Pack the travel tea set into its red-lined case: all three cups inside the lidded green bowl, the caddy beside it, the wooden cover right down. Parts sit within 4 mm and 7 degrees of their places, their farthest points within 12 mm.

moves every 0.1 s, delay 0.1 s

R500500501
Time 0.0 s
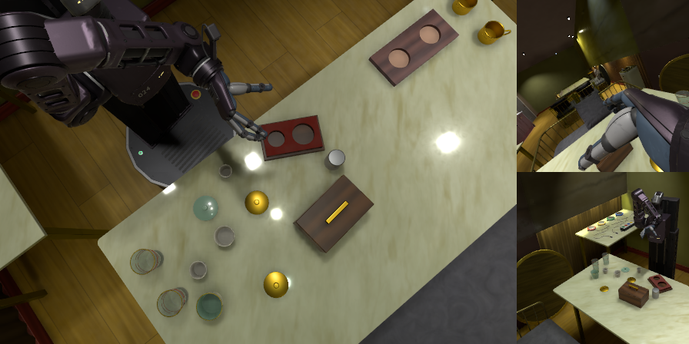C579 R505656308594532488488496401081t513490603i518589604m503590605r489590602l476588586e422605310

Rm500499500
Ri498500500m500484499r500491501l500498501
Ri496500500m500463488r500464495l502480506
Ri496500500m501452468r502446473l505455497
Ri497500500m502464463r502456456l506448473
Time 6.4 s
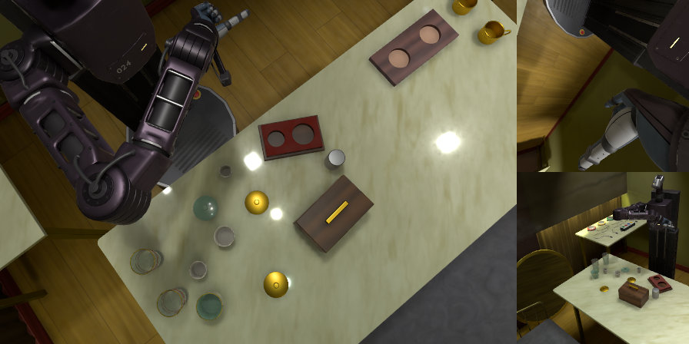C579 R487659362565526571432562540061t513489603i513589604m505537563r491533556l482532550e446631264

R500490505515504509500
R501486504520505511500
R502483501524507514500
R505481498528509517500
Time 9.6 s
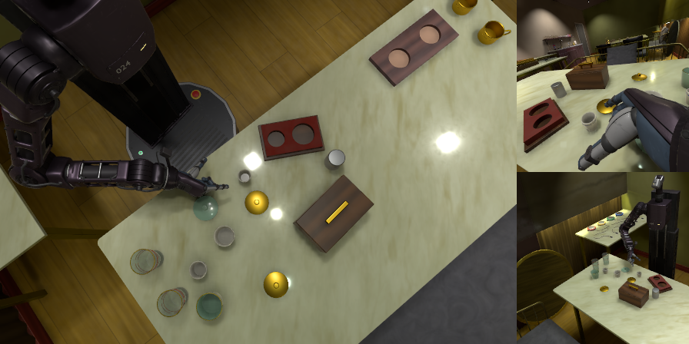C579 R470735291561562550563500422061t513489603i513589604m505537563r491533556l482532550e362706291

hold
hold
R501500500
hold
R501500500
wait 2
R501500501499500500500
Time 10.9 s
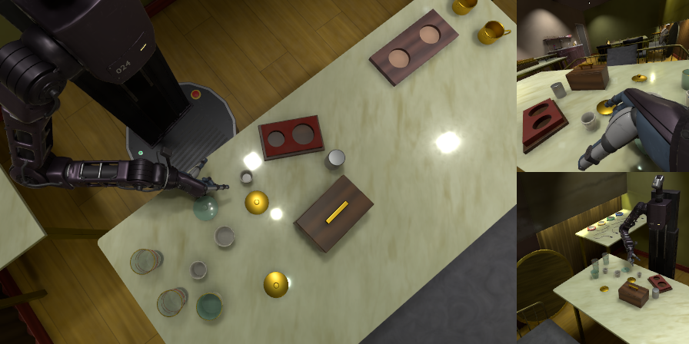C579 R471735291561562549563500423061t513489603i513589604m505537563r491533556l482532550e362706291

R522499489500493500500t500512501
R533499483500489500500t500507501i500493501
R538501482500488500500t500508500i500494500
R532508490500492501500t500505500i500494500
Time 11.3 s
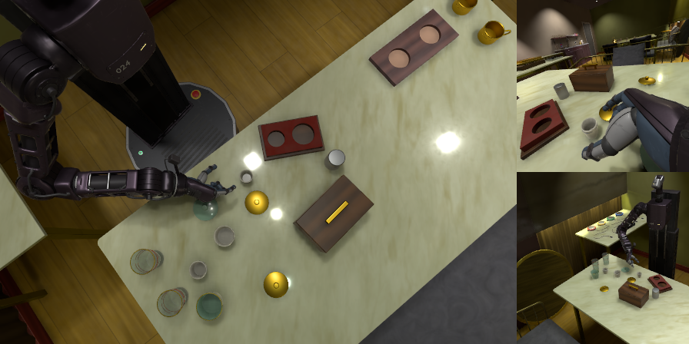C579 R478735288556562555570500429045t513500605i513579605m505537563r491533556l482532550e370704281

R521515501500496501500t500504500i500495500
R513518509t500504500i500495500
R509518511t500504500
R508518510
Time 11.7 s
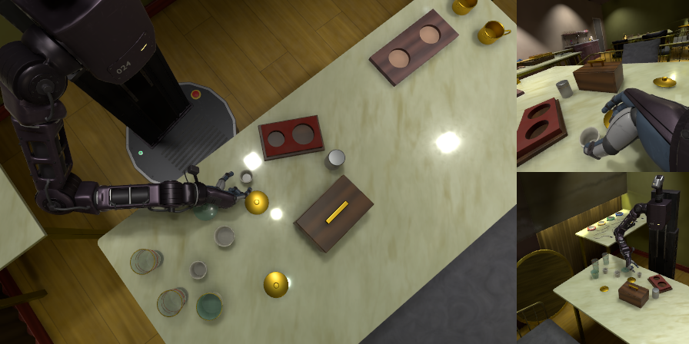C579 R488740286551562559576500434037t513505605i513573605m505537563r491533556l482532550e382704275

R508518510t500499500
R508515509t500504500i500494500m500500499r500501499l500500499
R506513508t500503500i500495500m500500499
R504508505t500504500i500495500m499500500
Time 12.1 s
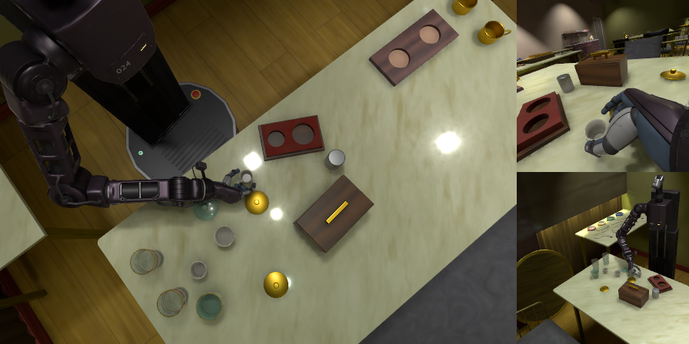C579 R491748290551562559576500434033t513507605i513569605m505537562r491533556l482532550e386708279

R502504502t500504500i500495500m500500501l501500500
Rt500504500i500495500
Rt500504500i500495500
Rt500504500i500495500
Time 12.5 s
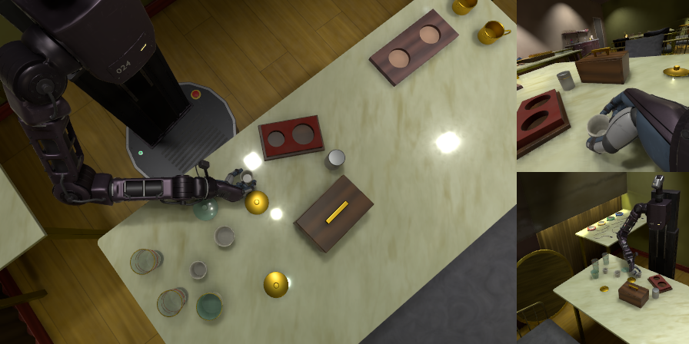C579 R492750291551562559575500434025t513512605i513562605m505537563r491534555l482533550e387709281

Rt500502500i500498500
Rt500507499i500494499m500500498r500500499l500500499
Rt501511498i501490497m500500497r500500497l500500498
Rt500512498i501488497
Rt501513498i502487497m500500497l501500498
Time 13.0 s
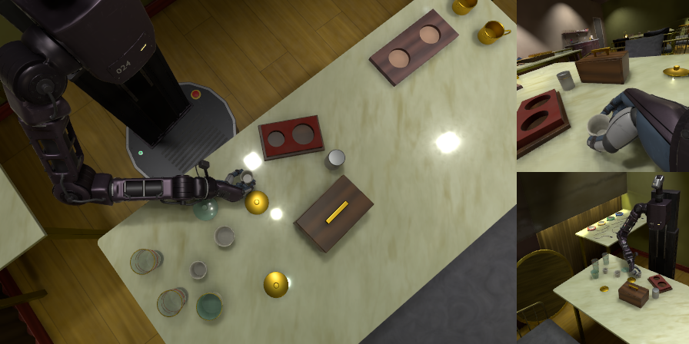C579 R492750291551562559575500434022t513514604i513560605m505537560r492534553l482533548e387709281

R500498501m500500497r500500498l501501498
R500490501r500500498
R500480500m500500497r500500498l500500498
R500469501
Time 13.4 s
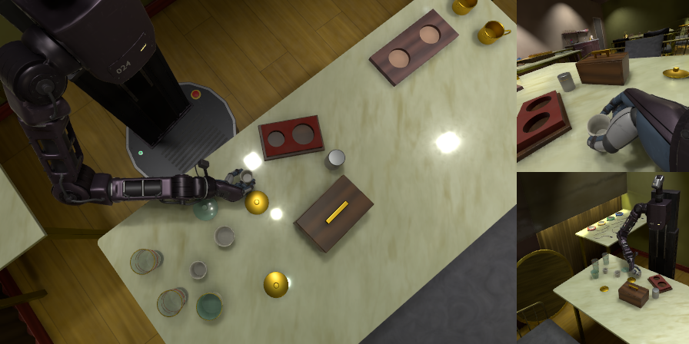C579 R492746291551563559575500434021t513514605i514560605m505537557r492534551l483533546e386708280

R500461501t501514498m500500497r500500498l500500498
R500460501
R500463501
R500472501t501513498i500487497m500501498r500501498l500501499
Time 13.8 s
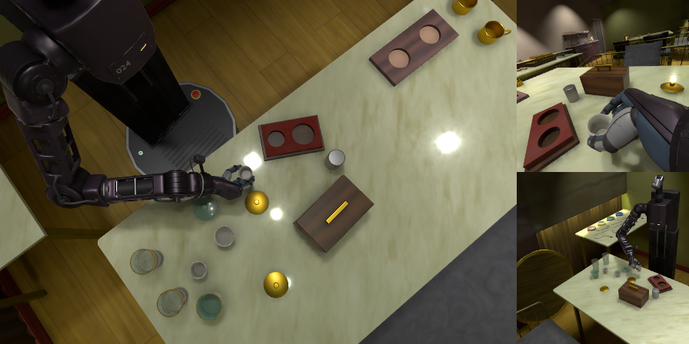C579 R492732291551563559575500434021t513514605i514560605m505537554r492534549l482533544e385707279

R501481501
R501489501
hold
hold
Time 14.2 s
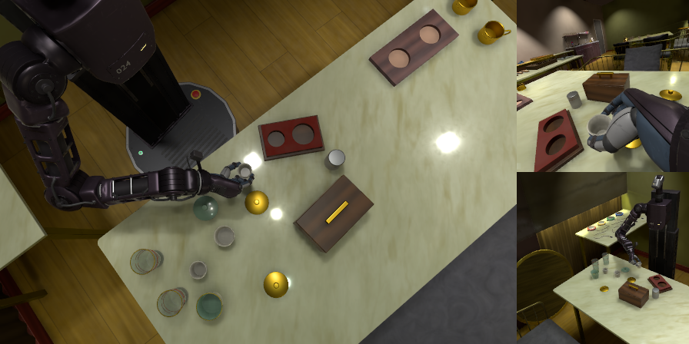C579 R492725291551563559575500434022t513514605i512560605m505538553r492535548l482534543e385706277

hold
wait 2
B502505499
B506513496
B510523492
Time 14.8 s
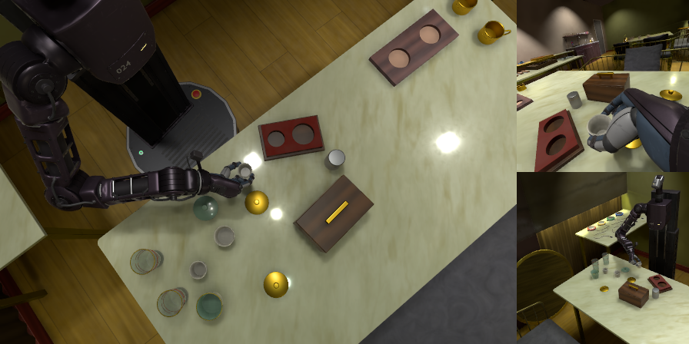C579 R493725292552562559575500434022t513514605i512560605m505538553r492535548l482534543e387706278

B514533490
B518541487
B522549485
B524554483
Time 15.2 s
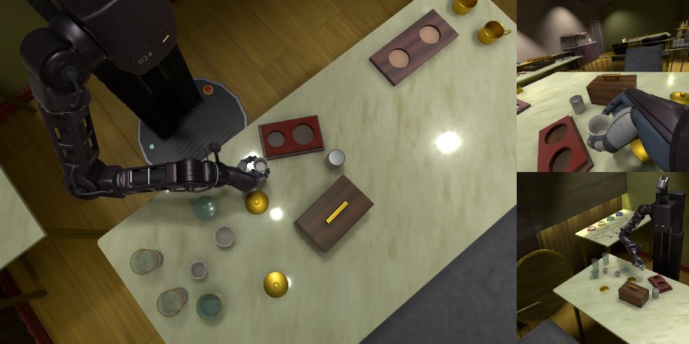C579 R507725297554562557573500431022t513514605i512560605m505538553r492535548l482534543e400706286

B526559482
B528562480
B529563480
B529563480
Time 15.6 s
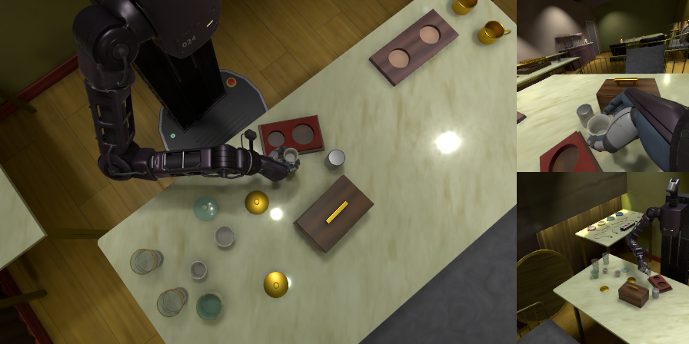C579 R529725303557563554569500427022t513514605i512560605m505538553r492535548l482534543e421706299

B528563480
B526560481
Rt500513497r500501499l500501499 B525555483
B522549485
